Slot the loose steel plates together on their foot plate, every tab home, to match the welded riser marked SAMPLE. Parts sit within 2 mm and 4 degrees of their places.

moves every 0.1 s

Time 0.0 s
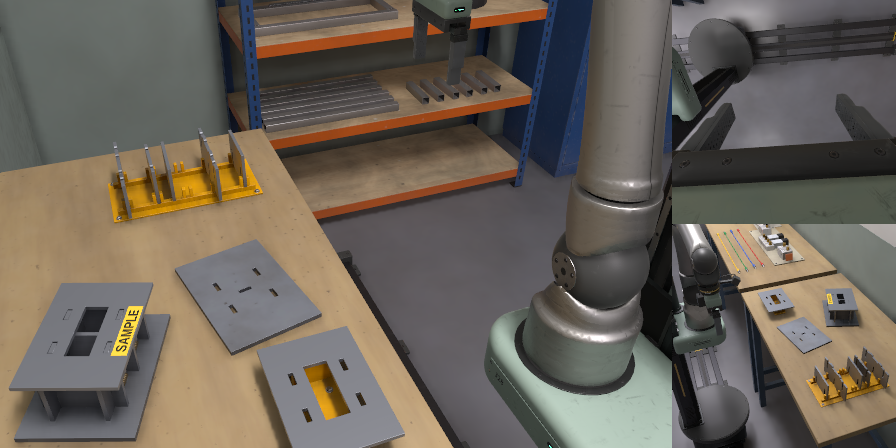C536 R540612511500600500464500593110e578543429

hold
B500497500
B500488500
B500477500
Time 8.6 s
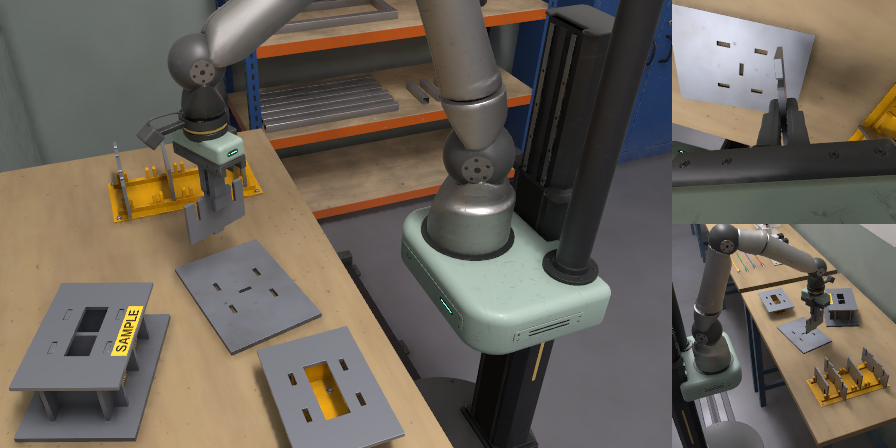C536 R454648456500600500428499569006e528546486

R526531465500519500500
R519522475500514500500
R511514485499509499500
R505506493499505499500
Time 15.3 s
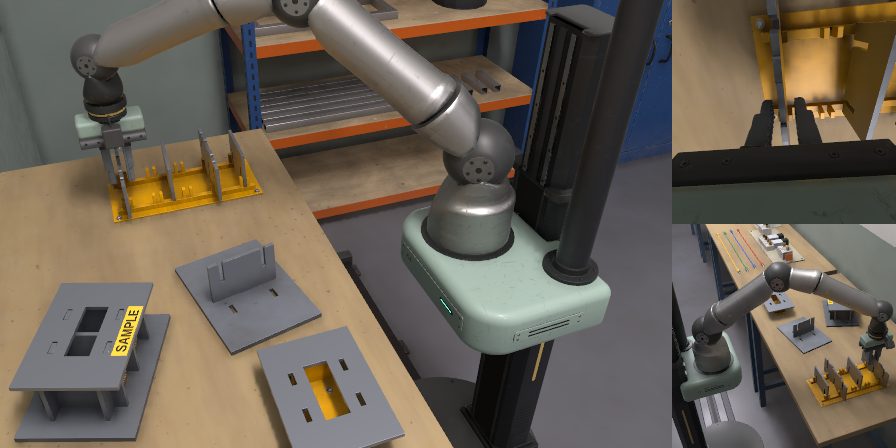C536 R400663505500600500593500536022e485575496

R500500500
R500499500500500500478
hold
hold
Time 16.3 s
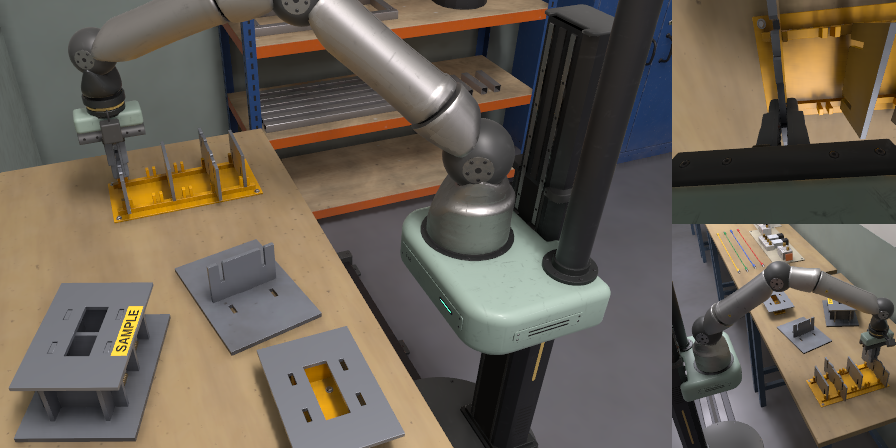C536 R400659505500600499593500536006e486575496

R501458499
R506459493
R512468484501499500500
R522481473501498500500
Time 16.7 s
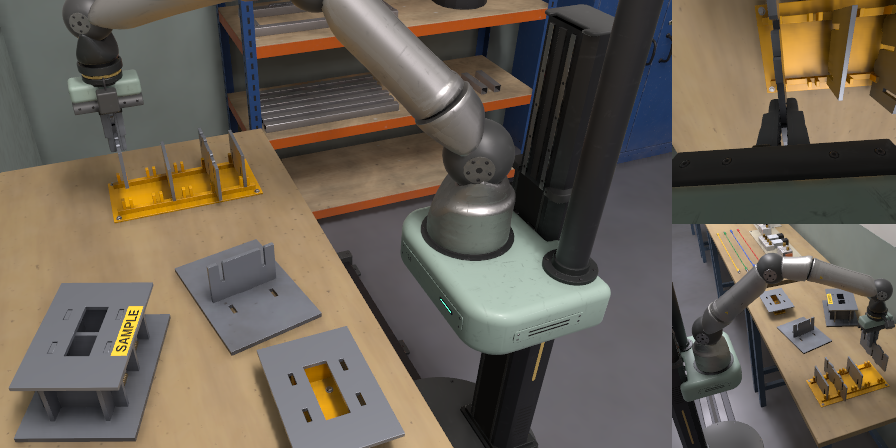C536 R404643500500600500593500537006e491569494

R529492465500497500500
R533497461500496500500
R534498459500496500500
R535498458500497500500
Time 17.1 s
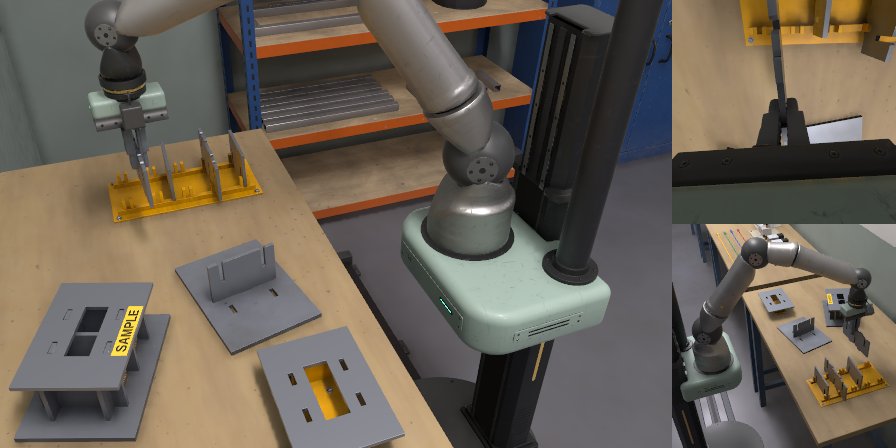C536 R419643482499600500591501542006e504558487

R534498458500497500500
R534498458500496500500
R535498459500496499500
R535498459500497500500
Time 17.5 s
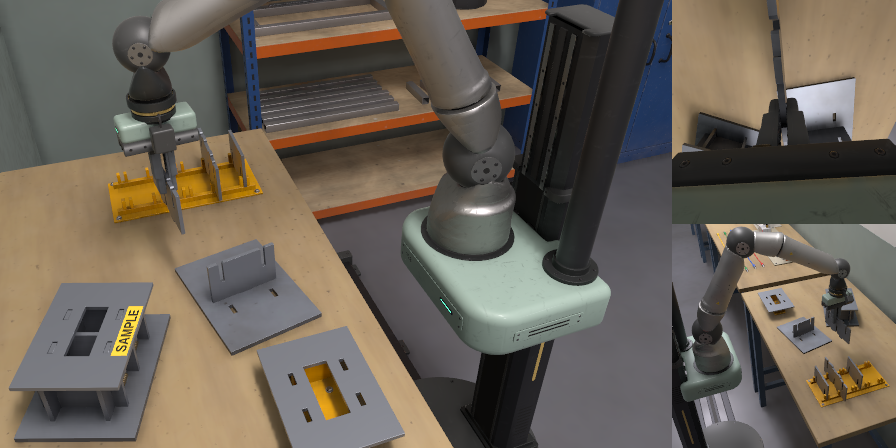C536 R434643464500600500588500547006e515552481

R534498458500497500500
R534498458500496500500
R534498459501496500500
R533498461500496500500
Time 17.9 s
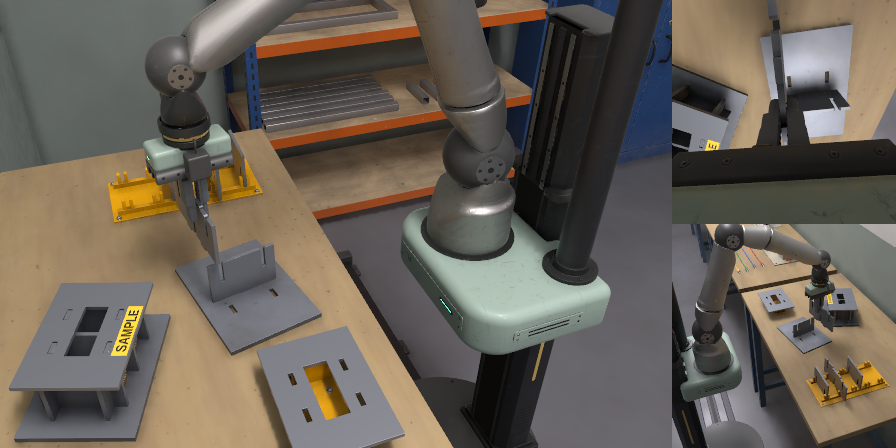C536 R450643445500600500586500552006e525548477

R529498465500497500500
R521498475500498500500
R513498484
R506499493
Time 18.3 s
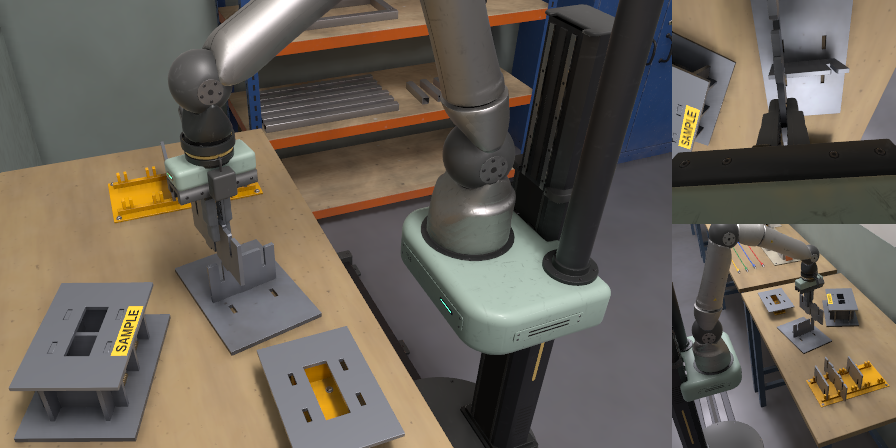C536 R458643435499600500584501554006e530546475

hold
hold
hold
R499501500
R499505500e494501502
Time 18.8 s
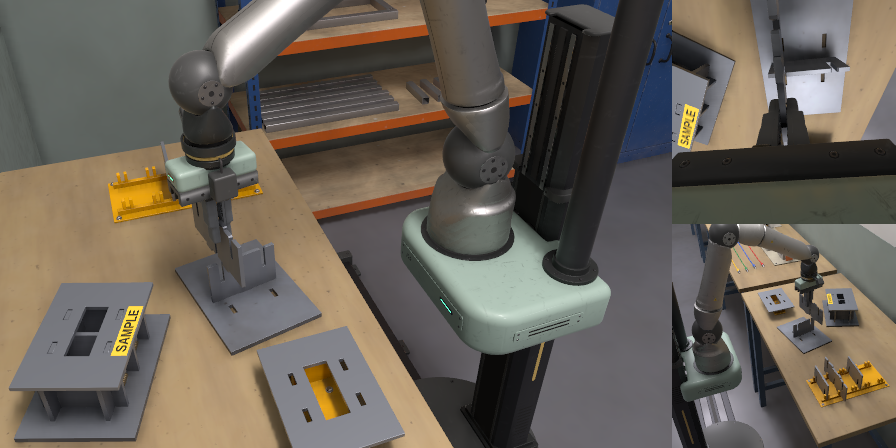C536 R458643435500600499584501554006e530546475

R500508500
R500509501
R501511500
R500513500
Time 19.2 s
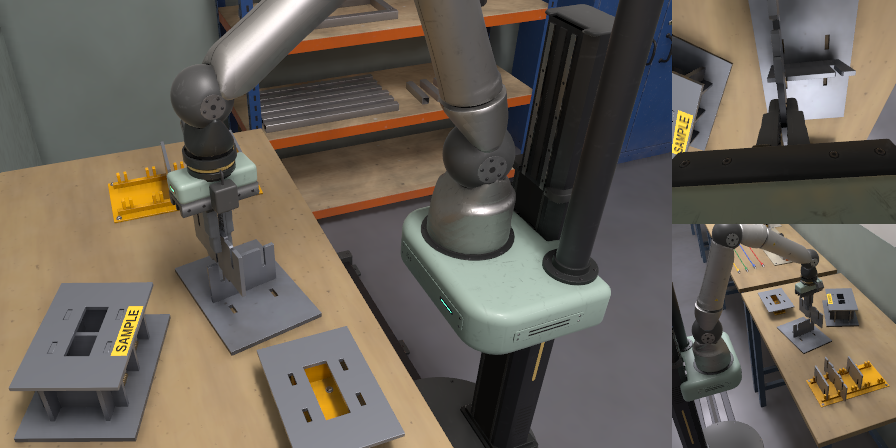C536 R458648435500600499584501554006e527547475

R500514500
R500514500
R500513500
R500512500
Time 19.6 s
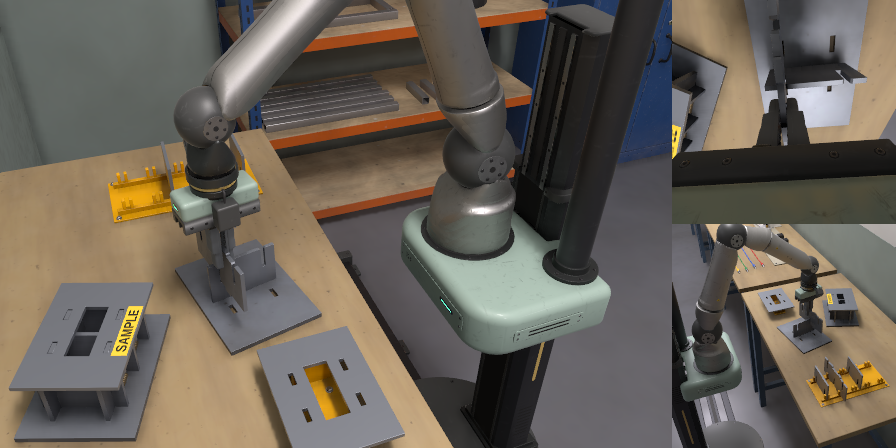C536 R458655435500600500584501554006e524548474

R500512500
R500512500
R500511500
R500510500
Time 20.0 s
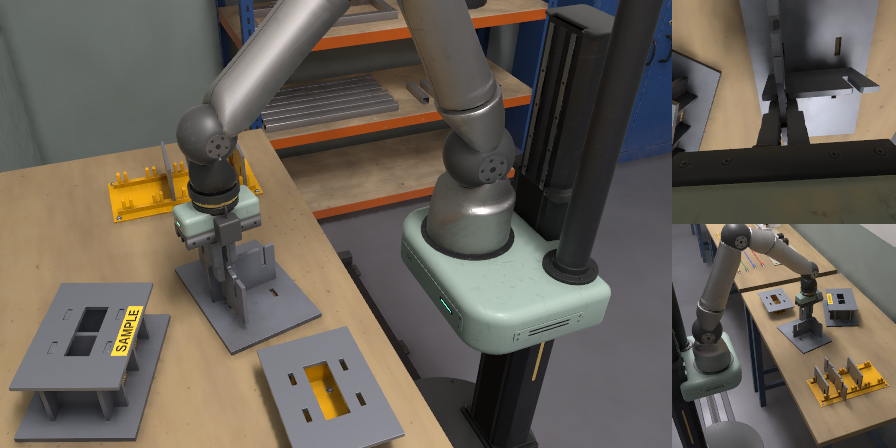C536 R458661435500600500584501554006e521550473

R500508500
R500506500
hold
R500506500
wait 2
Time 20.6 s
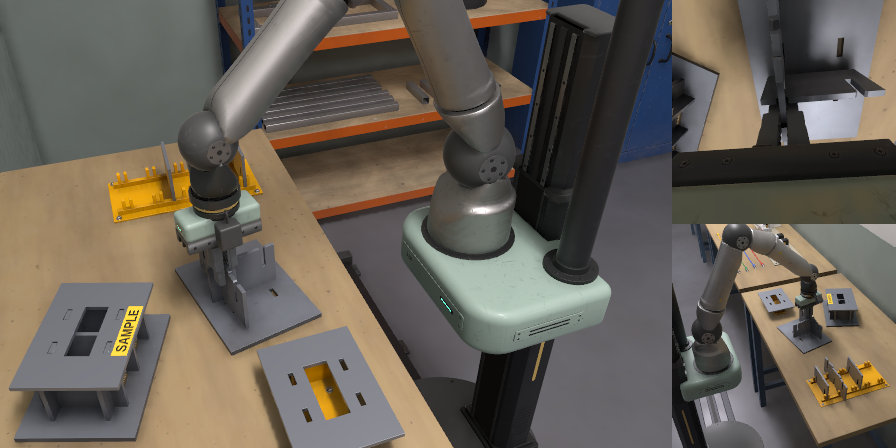C536 R458663435499600499584501554006e520550473

R500502500
R500498500
R500495500
R500493500
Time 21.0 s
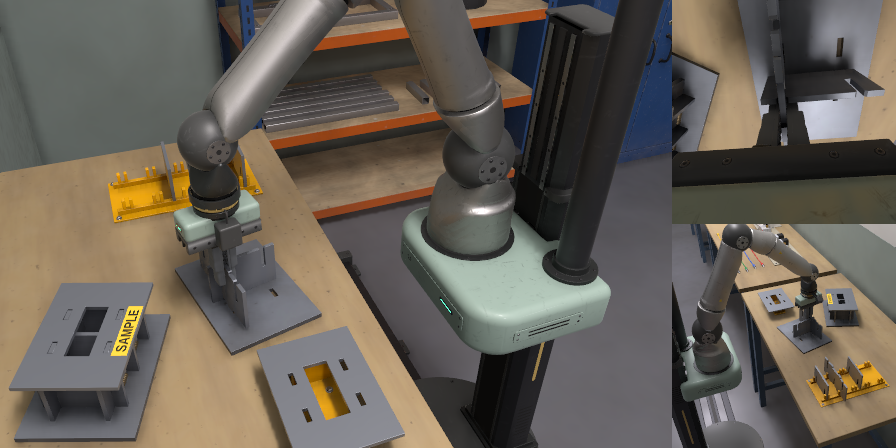C536 R458663435500600500584501554006e520550473

R500494500
hold
hold
R501498500
R501498501
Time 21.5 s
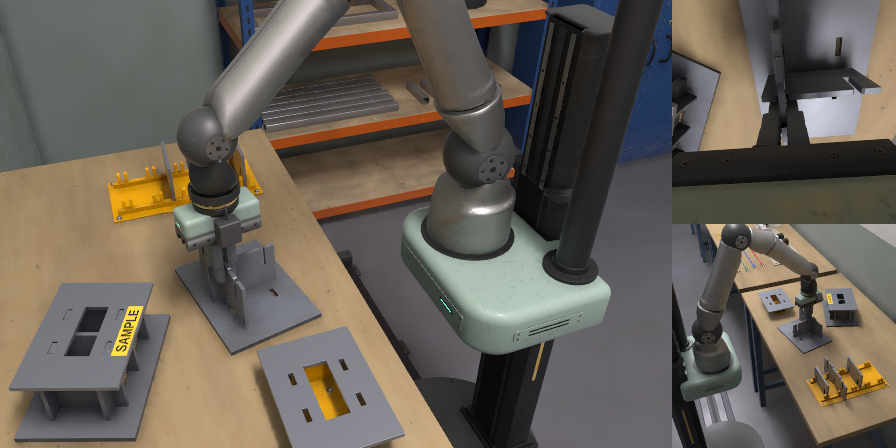C536 R458661435500600500584501554006e521550473

R501500501
R500503500
R500504500
R500503500
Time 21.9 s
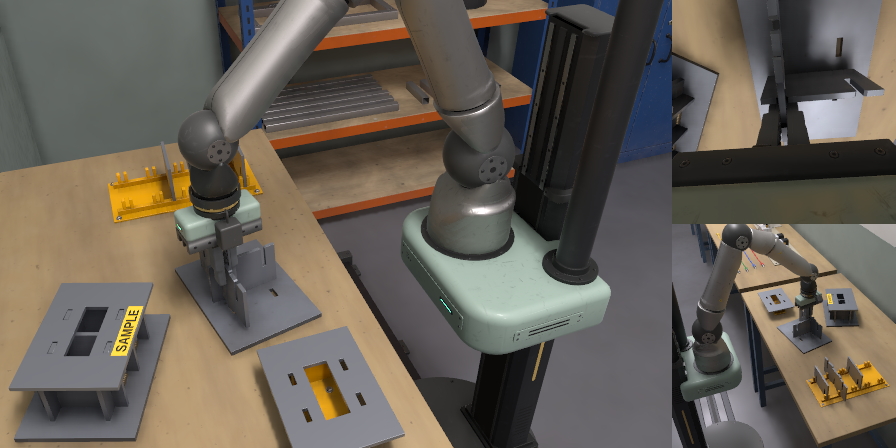C536 R458663435500600500584501554006e520550473

R501503500
R500504500
hold
hold
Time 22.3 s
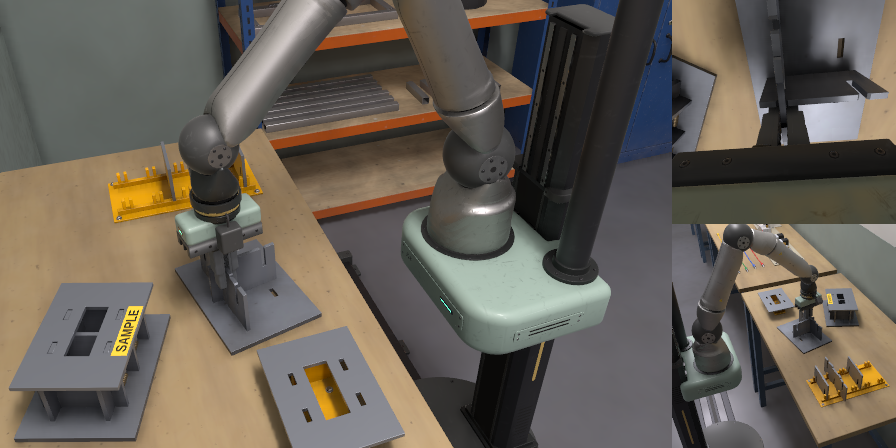C536 R458664435500600500584500554006e519550472

R500501500500499500516
hold
R500500500500500500500
hold
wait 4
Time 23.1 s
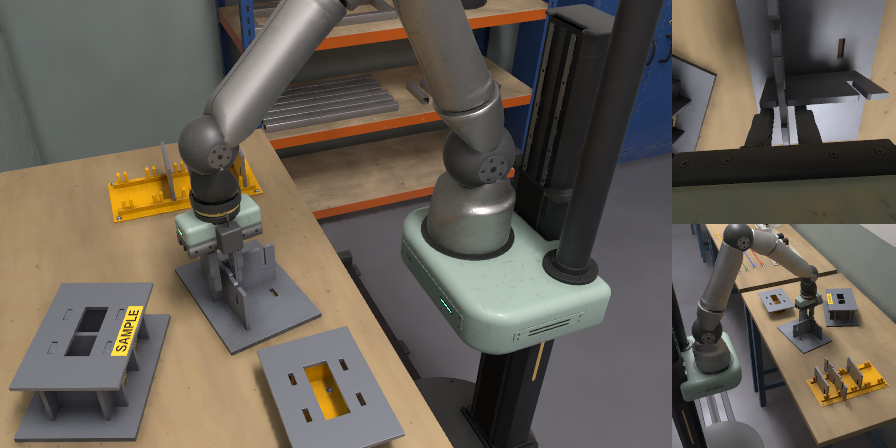C536 R458664435500600500584500554022e519551472

R500494500
R500486501
R500475501
R499467503
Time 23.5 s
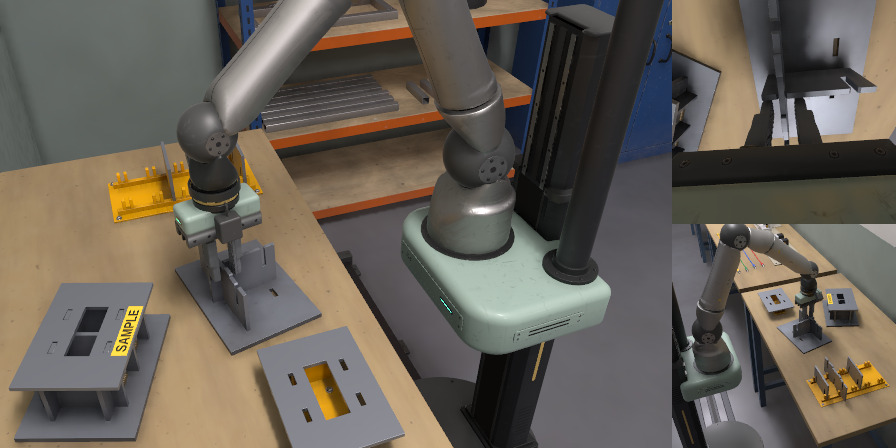C536 R458658435500600500584500554022e523549473

R498470512500501500500
R495478523500502500500
R492488535500503499500
R490496544500503499500
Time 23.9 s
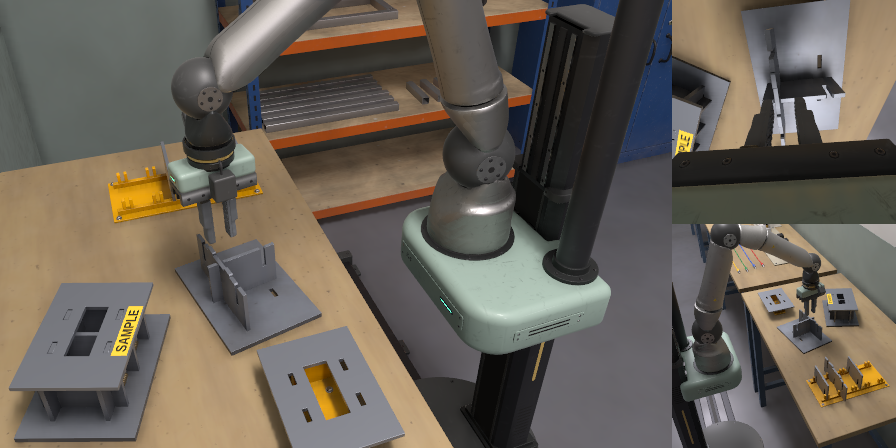C536 R456648445500600500586500552022e529546477

R489500549500503500500
R488500550500503500500
R488500549501503500500
R488500549501504500500
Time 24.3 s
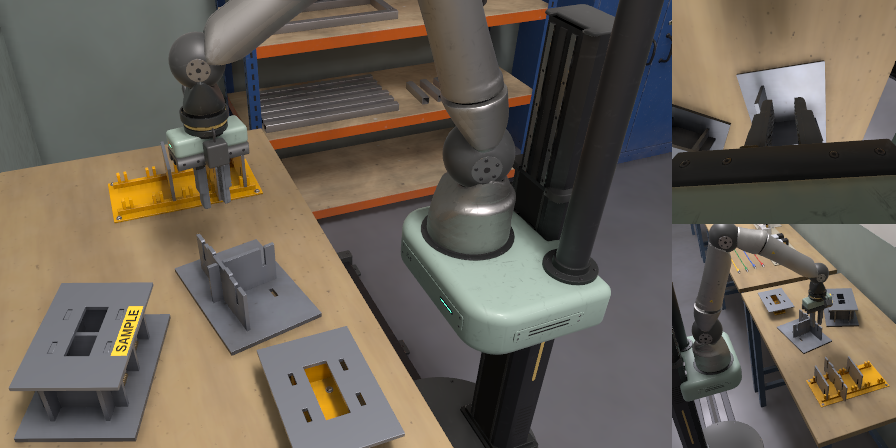C536 R450648467500600500588500548022e529546482

R489500550500504500500
R489500550500503500500
R489500549501503500500
R489500549501504500500
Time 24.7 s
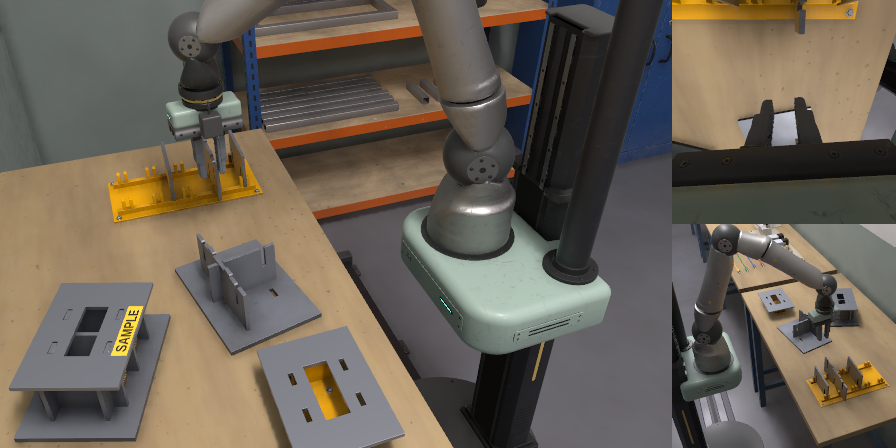C536 R445648489500600500590500543022e525547487

R488501550500504500500
R488500549500503500500e488506517
R490500546501503500500
R491500541501503501500
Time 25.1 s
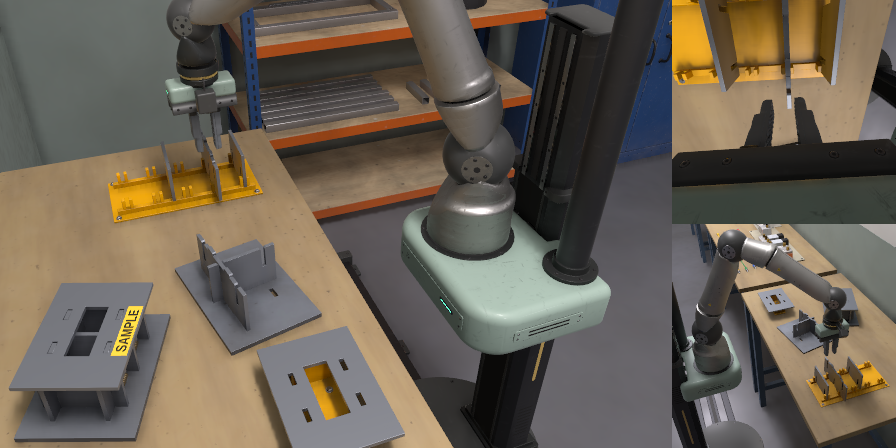C536 R440648511500600500592500538022e520550493

R493502528500502501500
R496504517500502500500
R498502508
hold
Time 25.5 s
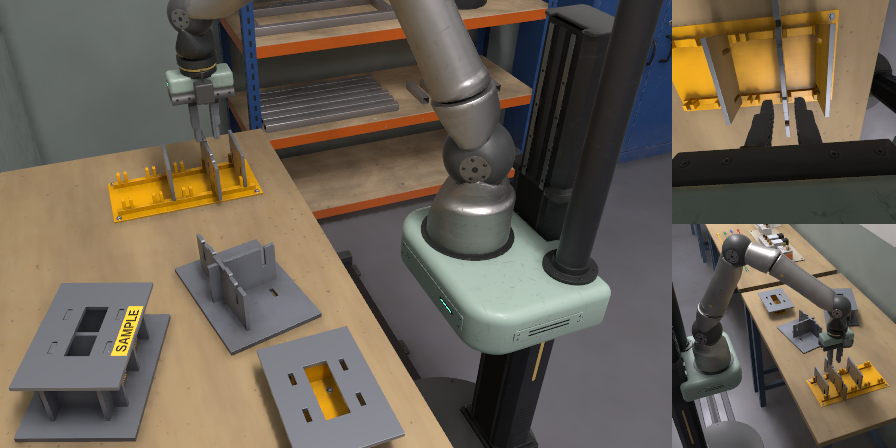C536 R438649520500600500593500535022e517552496

hold
hold
R500504500
R500509500
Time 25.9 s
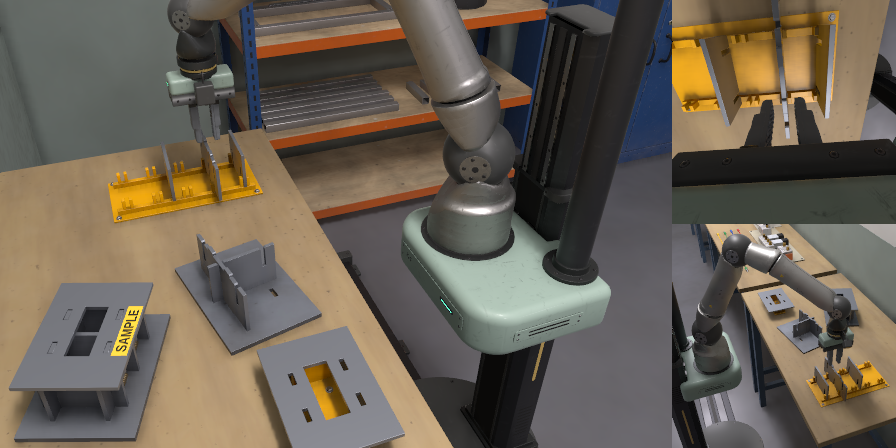C536 R438650520500600500593500536022e517552496

R500515500
R500519500
R500521500
R500521500
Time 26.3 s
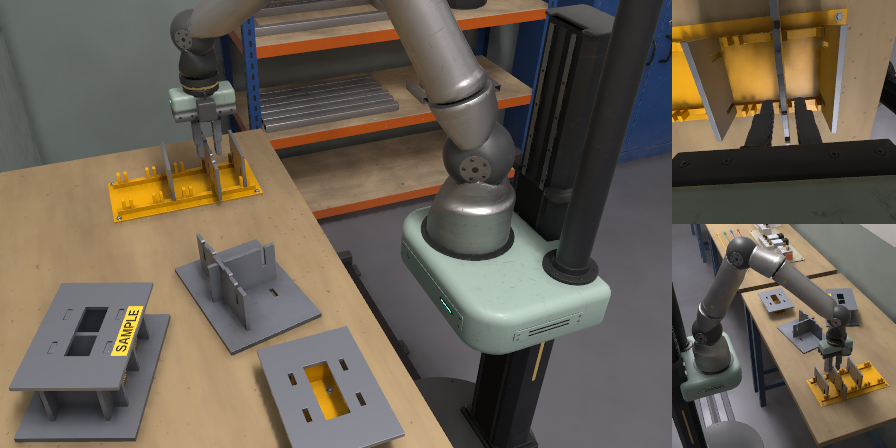C536 R438659520500600500593500536022e513553497

R500517500
R500511500
R500506500
hold
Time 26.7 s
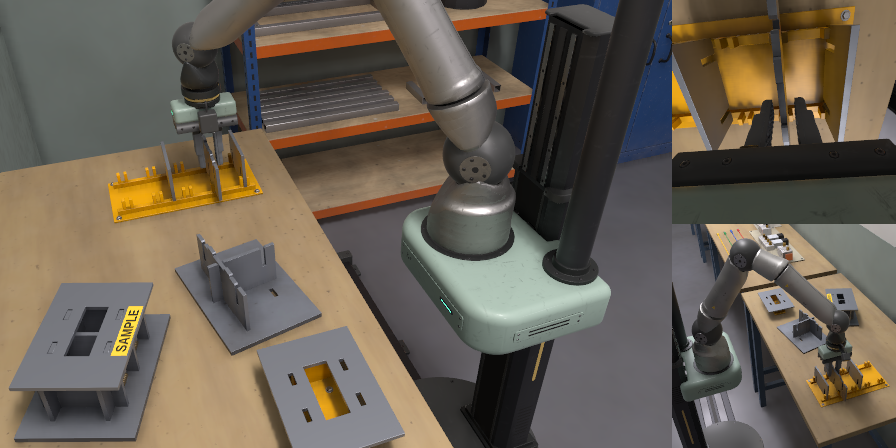C536 R438663520500600500593500536022e511555498

R500500500
R500500500500500500478
R500500500
hold
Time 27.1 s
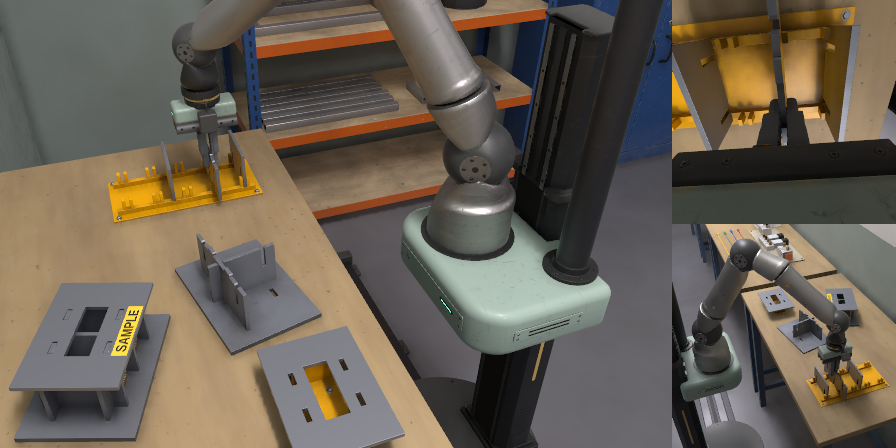C536 R438663520500600500593500536006e511555498

hold
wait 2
R500492500
R500483500
R500468500
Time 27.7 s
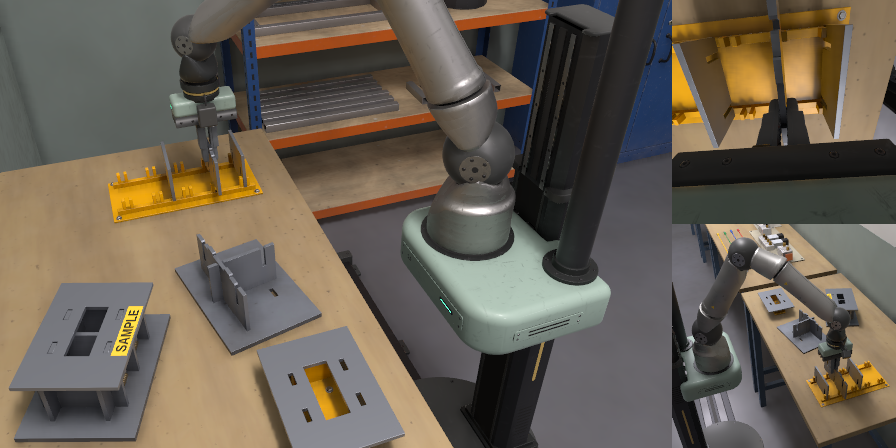C536 R438658520500600500593500536006e512554497

R501457497
R505457489501499500500
R510465479500498500500
R515479466500497500500
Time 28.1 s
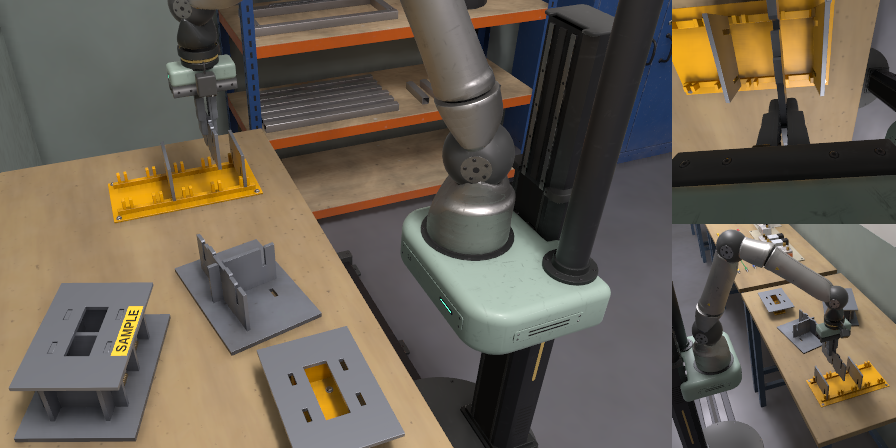C536 R442642513500600500593500537006e521549494

R520490455500496500500
R522496450500496500500
R523498450500496500500
R523499450500496500500
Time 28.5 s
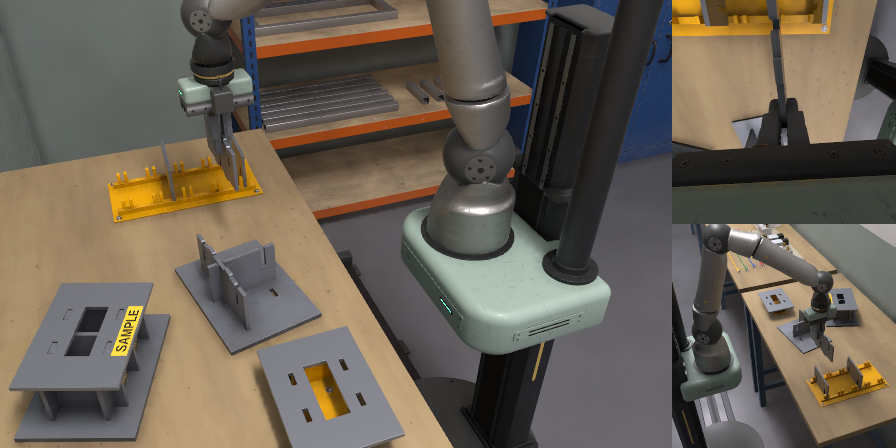C536 R452641491500600500590500543006e532545487

R523499449500496500500
R523498449500496500500
R522498450500496500500
R522499450500496500500
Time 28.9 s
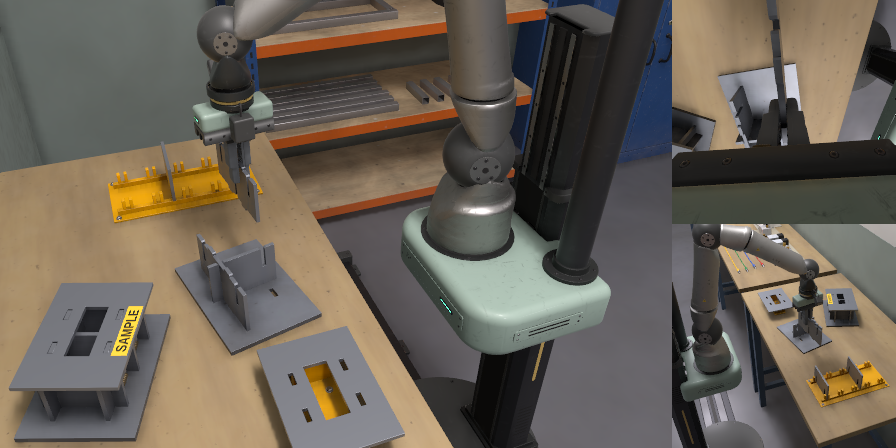C536 R462641468500600500587500549006e541543484

R523499450500496500500
R522498452500496500500
R520499457500496500500
R514502469
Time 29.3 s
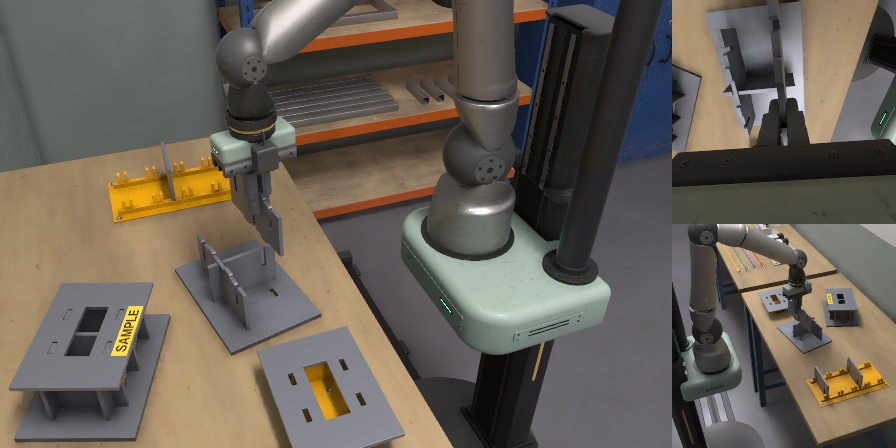C536 R471641448500600500584500554006e545543481

R508505481500499500500
R503504491
hold
hold
R500498501
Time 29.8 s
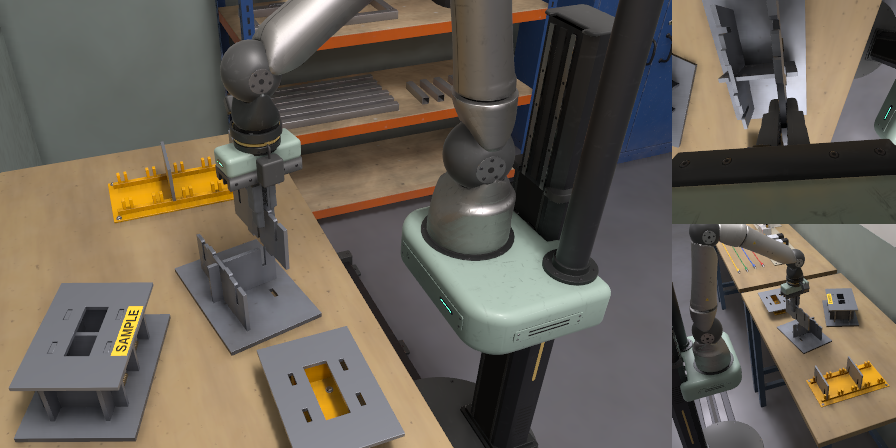C536 R472643444500600500584500554006e544543480

hold
hold
R500502500
R500505500
R500508500
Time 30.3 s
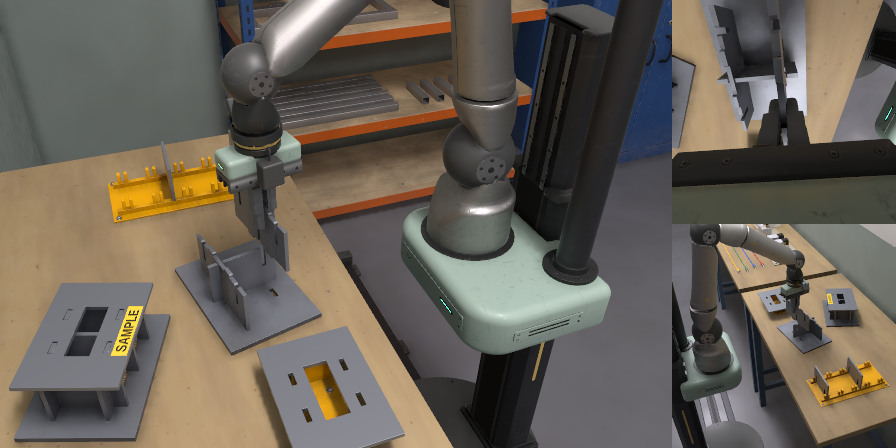C536 R472645444500600500584500554006e544543480

R501509500
R500511500
R500513500
R500514500
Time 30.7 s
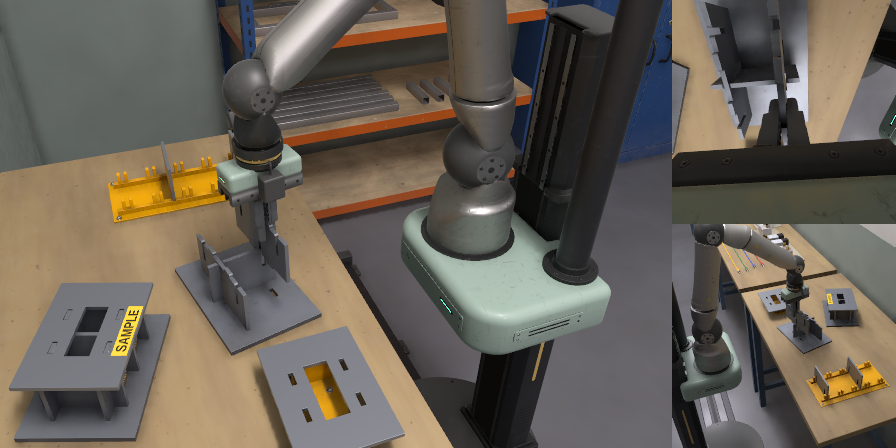C536 R472650444500600500584500554006e540543479

R500514500
R500513500
R501512501
R501512501
